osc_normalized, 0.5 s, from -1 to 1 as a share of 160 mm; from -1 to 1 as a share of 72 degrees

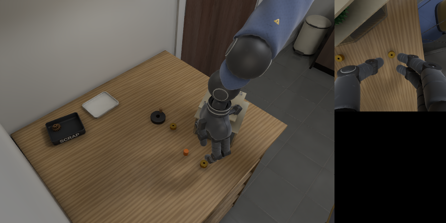R 550 -4 101, 0 -1 -100, -90 43 0, 30, tips 0 -27 177, 15 25 178, -15 26 178. Base. Camera 386 428 754, 41 -53 -74, -77 -63 3

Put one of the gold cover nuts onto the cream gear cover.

[0.001, 0.031, -0.313, 0.003, 0.000, -0.097, 0.61, 0.000, 0.000, 0.000, 0.000, 0.000, 0.000, 0.000, 0.000, 0.000, 0.000, 0.000, 0.000]
